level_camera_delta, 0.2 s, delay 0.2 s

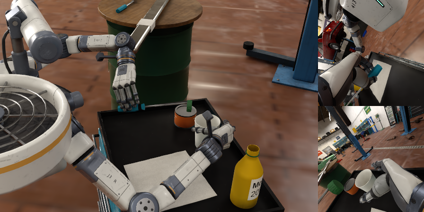R 197 782 1085, -31 38 87, 94 0 34, 96, tips 15 -12 123, 21 106 124, 4 107 126, -13 106 122, -28 104 102. L -86 730 1123, 29 93 -24, 26 17 95, 18, tips 16 -28 124, 21 -62 126, 4 -60 125, -13 -53 120, -28 -57 109. Camera 1829, 1 54 84, 100 -3 0

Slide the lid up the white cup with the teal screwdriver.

R456464484512472508500t500500501i500499500m500500500r500500500l500500501 L471495528521520498485t504463484i498530486m500506497r500501500l500500500
